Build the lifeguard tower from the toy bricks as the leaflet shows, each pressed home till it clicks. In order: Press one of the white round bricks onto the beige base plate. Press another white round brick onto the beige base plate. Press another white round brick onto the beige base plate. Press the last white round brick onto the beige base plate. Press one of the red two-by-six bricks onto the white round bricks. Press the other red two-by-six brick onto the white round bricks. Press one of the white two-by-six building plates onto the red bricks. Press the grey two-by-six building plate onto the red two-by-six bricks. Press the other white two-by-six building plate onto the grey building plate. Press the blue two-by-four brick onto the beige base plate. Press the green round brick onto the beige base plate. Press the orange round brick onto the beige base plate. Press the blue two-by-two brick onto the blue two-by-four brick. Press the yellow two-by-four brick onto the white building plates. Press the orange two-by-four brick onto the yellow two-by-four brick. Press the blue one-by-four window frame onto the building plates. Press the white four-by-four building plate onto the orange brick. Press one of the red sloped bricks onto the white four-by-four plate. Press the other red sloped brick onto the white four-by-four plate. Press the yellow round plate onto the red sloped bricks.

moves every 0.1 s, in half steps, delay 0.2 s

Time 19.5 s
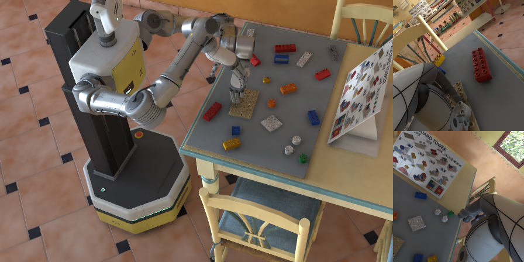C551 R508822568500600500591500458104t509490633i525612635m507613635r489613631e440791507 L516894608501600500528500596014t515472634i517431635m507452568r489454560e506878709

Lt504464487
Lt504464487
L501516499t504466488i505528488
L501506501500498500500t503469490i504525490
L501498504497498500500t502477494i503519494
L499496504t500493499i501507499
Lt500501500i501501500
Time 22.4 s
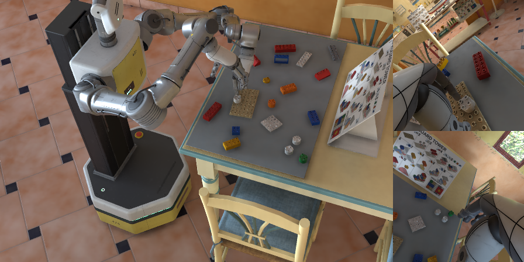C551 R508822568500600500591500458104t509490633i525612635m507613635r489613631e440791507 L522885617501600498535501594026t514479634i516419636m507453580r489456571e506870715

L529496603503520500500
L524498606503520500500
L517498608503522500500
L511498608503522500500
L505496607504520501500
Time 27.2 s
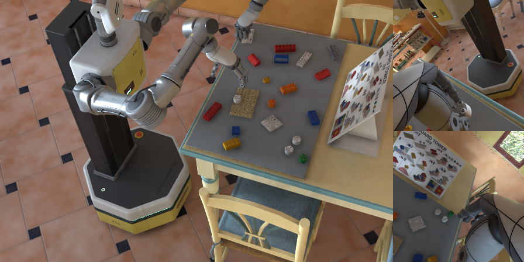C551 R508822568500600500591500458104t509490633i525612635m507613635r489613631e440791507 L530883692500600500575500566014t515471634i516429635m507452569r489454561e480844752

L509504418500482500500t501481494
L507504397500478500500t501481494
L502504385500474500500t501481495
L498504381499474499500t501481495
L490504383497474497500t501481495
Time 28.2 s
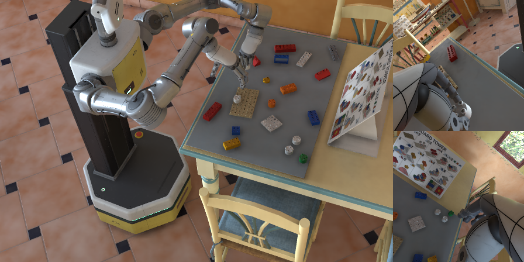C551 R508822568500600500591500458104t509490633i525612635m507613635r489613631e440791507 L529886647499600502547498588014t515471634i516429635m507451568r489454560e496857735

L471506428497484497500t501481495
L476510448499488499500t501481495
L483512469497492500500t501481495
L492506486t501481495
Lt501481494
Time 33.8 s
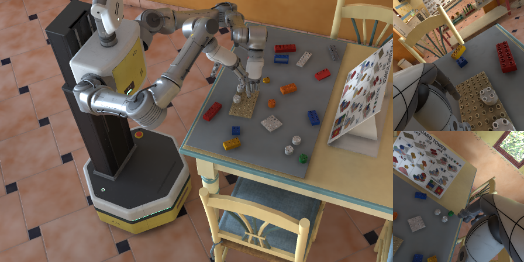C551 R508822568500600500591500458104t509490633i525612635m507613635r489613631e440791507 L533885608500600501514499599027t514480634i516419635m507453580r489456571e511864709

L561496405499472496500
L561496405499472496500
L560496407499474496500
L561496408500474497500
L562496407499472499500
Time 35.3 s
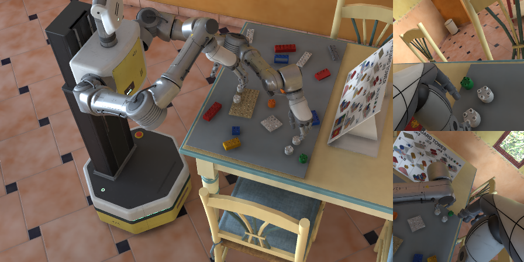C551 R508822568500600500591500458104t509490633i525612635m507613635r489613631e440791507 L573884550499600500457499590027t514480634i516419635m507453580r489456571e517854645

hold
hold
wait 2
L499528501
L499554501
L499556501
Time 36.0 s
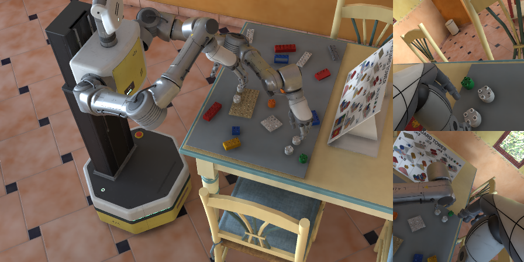C551 R508822568500600500591500458104t509490633i525612635m507613635r489613631e440791507 L573884550500600500457500590027t514480634i516419635m507453580r489456571e517854645

L499534501
L496520501
L496510501
hold
L499500501
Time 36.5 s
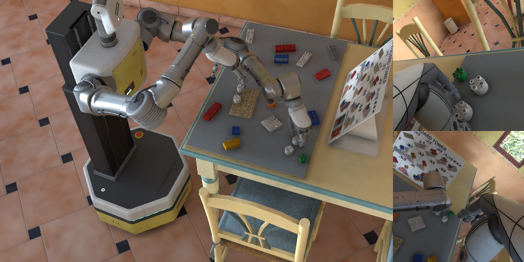C551 R508822568500600500591500458104t509490633i525612635m507613635r489613631e440791507 L573895550500600500457500590027t514480634i516419635m507453580r489456571e516860646

Lt500498500
Lt501495500i500504500
hold
Lt501496500
Lt501497500i500503500
Li500503500
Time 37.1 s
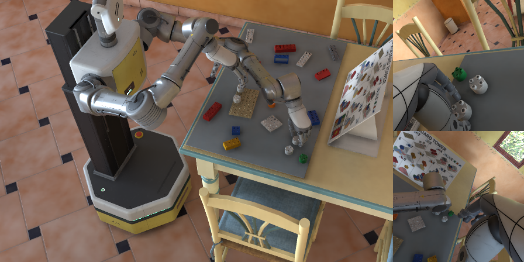C551 R508822568500600500591500458104t509490633i525612635m507613635r489613631e440791507 L573896550500600500457500590022t514476634i517421635m507453580r489456571e516861646

Lt501497500
Li499503500
Lt500497500i499503500
Li500503500
L499496501t500497500i500504500
L499490501i501504499
L497482500t501490497i502511497m500500497r500500498
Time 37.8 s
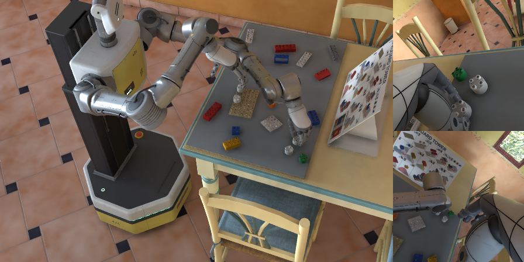C551 R508822568500600500591500458104t509490633i525612635m507613635r489613631e440791507 L573896550500600500457500590016t515471634i516425635m507453580r489456571e516861646

L496468501t501482495i502517495r500500497
L496458501t502481494i502517495m500500496r500500497
L499448501t502481495m500500497r500500497e507464490
L497446500t501482495i502518495m500500497r500500497
L499462501t501482495m500500497r500500497
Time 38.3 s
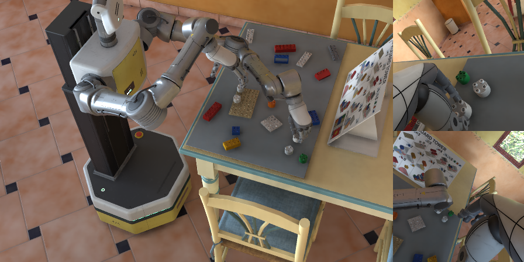C551 R508822568500600500591500458104t509490633i525612635m507613635r489613631e440791507 L573890550500600500457500590013t515470634i516427635m507453577r489456568e517858646

Lt501482495m500500497r500499497
Lt501482495m500500497r500499497
Lt501482495m500500497r500499497
L494498506500502500500t501482495m500500497r500499497
L479500527500512500500t501482494m500499497
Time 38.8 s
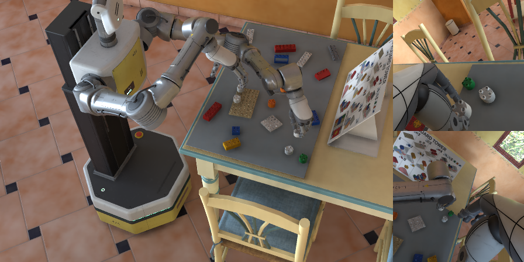C551 R508822568500600500591500458104t509490633i525612635m507613635r489613631e440791507 L573883550500600500457500590013t515470634i516427635m507453572r489455564e518853646

L459502552500522500500t501482494r500499498
L443504576500530500500t501482495r500499499
L435506588501536501500t501482495i503518495m500499499
L430508592500538503500t501482495
L429508593500540503500t501482495
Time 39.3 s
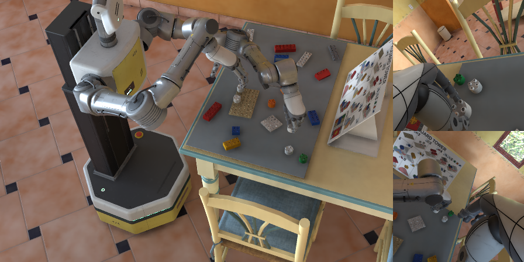C551 R508822568500600500591500458104t509490633i525612635m507613635r489613631e440791507 L566884559501600500470500595013t515469633i516427635m507452568r489454560e519858658

L429508593501540504500t501482495
L429508593501540504500t501482495
L429508590501538504500t501482495
L430506589503538503500t501482495
L436506580503534503500t501482495
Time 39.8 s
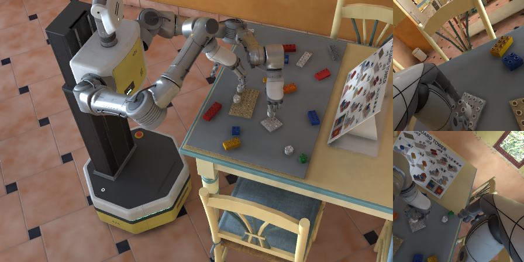C551 R508822568500600500591500458104t509490633i525612635m507613635r489613631e440791507 L549886583501600499504501600014t515470634i516427635m507451568r489453560e518864683

L447506569503530503500t501482495e484500558
L460508551501522504500t501482495e489496542
L472508534500516503500t501482495e491500525
L483506517t501482495
L493502507501504501500t501482495
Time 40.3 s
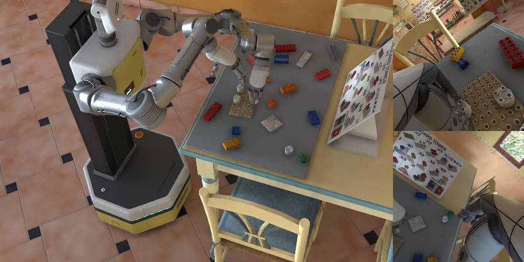C551 R508822568500600500591500458104t509490633i525612635m507613635r489613631e440791507 L534888602501600500530500595014t515470634i516427635m507451568r489453560e514865701

Lt501482495
Lt501482495
Lt501482495
Lt501482495
L497502497t501482495
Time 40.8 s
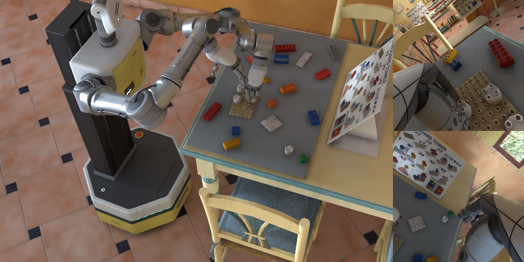C551 R508822568500600500591500458104t509490633i525612635m507613635r489613631e440791507 L533889604500600500534500594014t515470634i516427635m507451568r489453560e513866703

L497512497500498500500t501482495
L497516497t501482495
L499512499500498500500t501482495
L499508499t501482495
L497508500t501482495
Lt501482495
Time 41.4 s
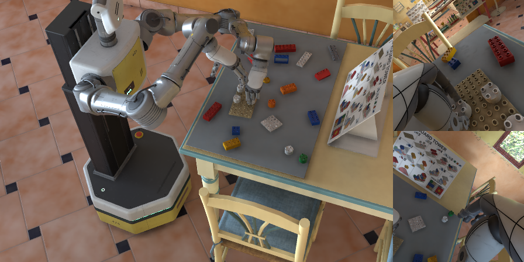C551 R508822568500600500591500458104t509490633i525612635m507613635r489613631e440791507 L533892604500600500533500594014t515470634i516427635m507451568r489453560e512867703

L497500500t501482495
Lt501482495
Lt501482495
Lt501482495
L499502499t502473490i504526491
L499506499t503469488i505530489
L497508500t503468487i505531488
L497512500t503468488
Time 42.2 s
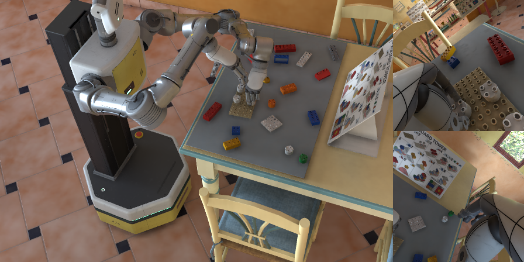C551 R508822568500600500591500458104t509490633i525612635m507613635r489613631e440791507 L533893604500600500533500594014t515469634i516428635m507451568r489453560e512868704

L497514500t503469488
L499514499t503470489i492531487
L497516500t504469488i490530487
hold
Lt503469488i498530487
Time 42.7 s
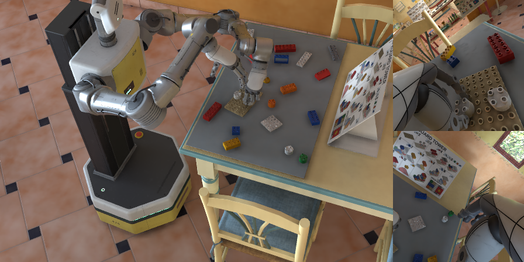C551 R508822568500600500591500458104t509490633i525612635m507613635r489613631e440791507 L532894604500600500533500595011t516468633i530430635m507451568r489453560e512869704

Lt503469488
Lt503468488
L499508501t503472490i505528490
L499500501t502475491i504525491
L499496501t501487497i501513497
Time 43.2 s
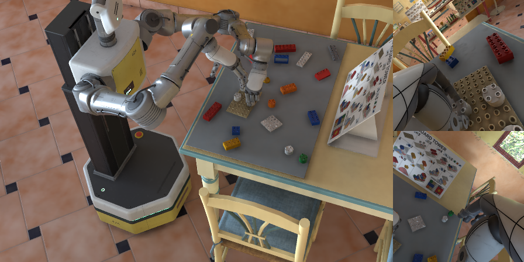C551 R508822568500600500591500458104t509490633i525612635m507613635r489613631e440791507 L532894604500600500534500594013t515469633i516428635m507451568r489453560e512869703

L499496501t500499500i499500500
Lt500500499
Lt500500499i500499500
hold
Lt500501500i501499500
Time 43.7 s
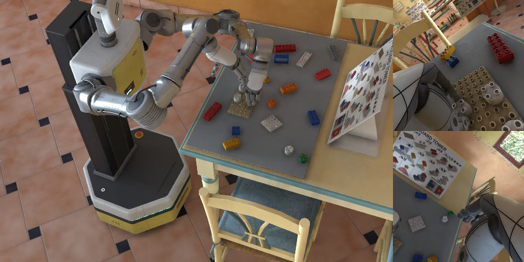C551 R508822568500600500591500458104t509490633i525612635m507613635r489613631e440791507 L533894604500600500533500594016t515471634i516426635m507451568r489453560e512868704

Lt500502500i501498499
hold
L497490500i500499500
L497480500t500502501m500501505r500502505
L499466499m500501506r500503507
L499454499m500500506r500503507
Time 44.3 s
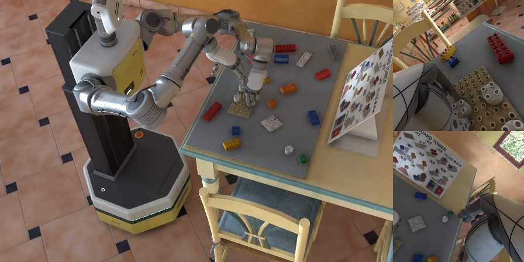C551 R508822568500600500591500458104t509490633i525612635m507613635r489613631e440791507 L532894604500600500533500594019t515473633i517424634m507451568r489453560e512868704

L499456499m500500507r500501506
L496476499m500500506r500500504
Lm500500502r500500503
Lm500500502
Lr500500501
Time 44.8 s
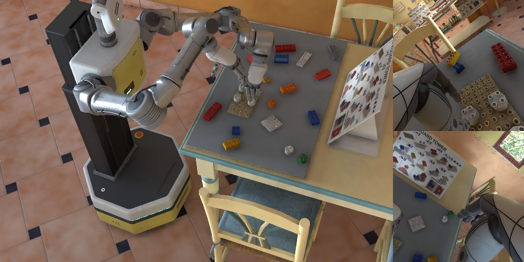C551 R508822568500600500591500458104t509490633i525612635m507613635r489613631e440791507 L532885604500600500533500594021t514475634i517424635m507453577r489457569e514864703

hold
Lm500500501
Lm500500501
hold
L499498499
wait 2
R493500467500502500500 L510498473500492500500t500502500i500498500
R490502434500504500500 L523498446500484500500t499505500i499495500
R483504401500506500500 L533496419500478500500
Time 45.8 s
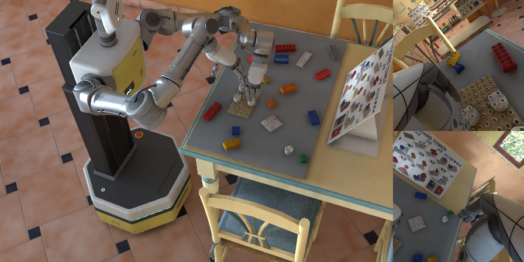C551 R508822568500600500591500458104t509490633i525612635m507613635r489613631e440791507 L533885604500600500533500594020t514475634i517424635m507453580r489457571e514864703

R478506390500508500500 L538496408501474499500i500497500
R473504388500510500500 L541496403500472497500t500501500
R469506392500508500500 L543496404500472497500
R465504394500508500500 L541494405499472499500
R461506392500508500500 L543494404497470497500
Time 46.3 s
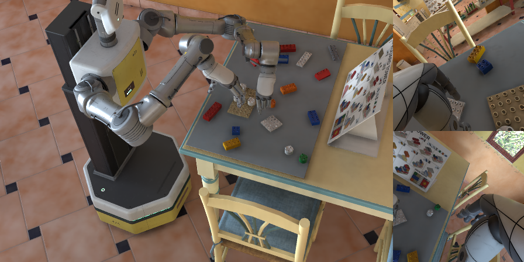C551 R504823545500600500588500453104t509490633i525612635m507613635r489613631e427795494 L542885584499600501515499599028t514480634i516419635m507453580r489457571e518863685

R455506395500510500500 L543496404499470496500
R452504398500510500500 L544496405499472496500
R447504401500510500500 L543496407499472496500
R442506405499508501500 L541496408499472496500
R437506408499508501500 L536496419499476496500
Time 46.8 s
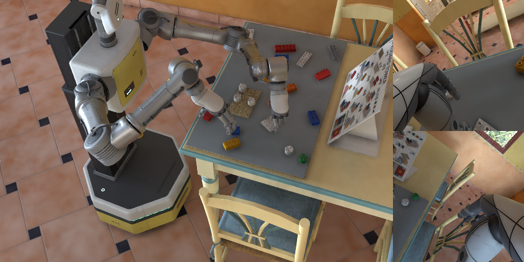C551 R494825517500600501584500446104t509490633i525612635m507613635r489613631e406801481 L553885560499600501490499599028t514480634i516419635m507453580r489457571e519860661

R432504412500510500500 L530496436500480497500
R428504416500510500500 L524496453499484499500
R425504419499510501500 L517496466497488497500
R420504422499508501500 L509498483
R417504428500508500500
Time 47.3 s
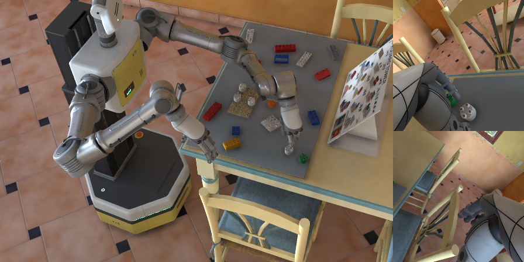C551 R478827493500600501580500440104t509490633i525612635m507613635r489613631e382805475 L562884540499600501471499596028t514480634i516419635m507453580r489456571e515853639

R411504430500510500500 L500498503500498497500
R410504435500510500500
R407504438499508501500
R404504443499508501500
R401504446500508500500
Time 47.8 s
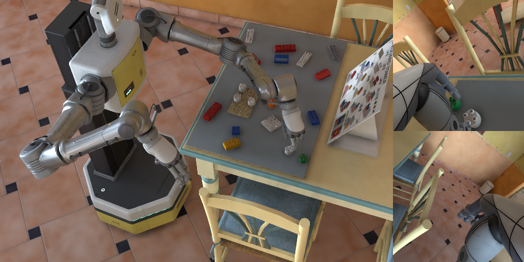C551 R456829473500600500574500433104t509490633i525612635m507613635r489613631e355806477 L564884538500600500467500595028t514480634i516419635m507453580r489456571e515853637

R398504449500508500500
R397502453500508500500e416494549
R395504457500508500500
R394504459500508500500
R395504463499508501500
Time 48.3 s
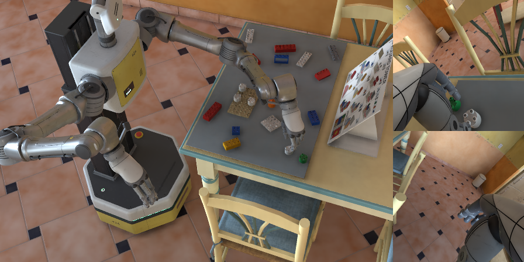C551 R430831459500600500570500428104t509490633i525612635m507613635r489613631e329803489 L564884538500600500467500595028t514480634i516419635m507453580r489456571e515853637

R405502470500508500500
R421500477500506500500
R439500484
R456500490499504501500e483508514
R476500496
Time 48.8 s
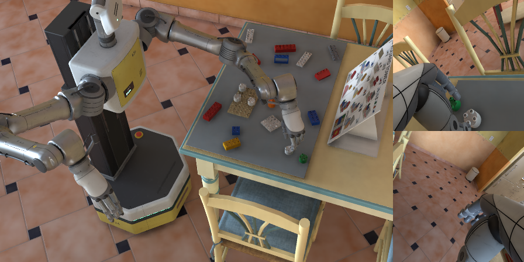C551 R406832449501600500565500424104t509490633i525612635m507613635r489613631e312802504 L564884538500600500467500595028t514480634i516419635m507453580r489456571e515853636

hold
hold
hold
hold
hold
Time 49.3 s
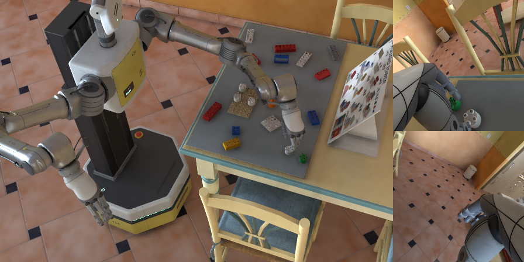C551 R400833448500600500564500423104t509490633i525612635m507613635r489613631e309803506 L564884538500600500467500595028t514480634i516419635m507453580r489456571e515853636

R497496506 L500496506
R497494506
hold
L497498503
hold
L497500503
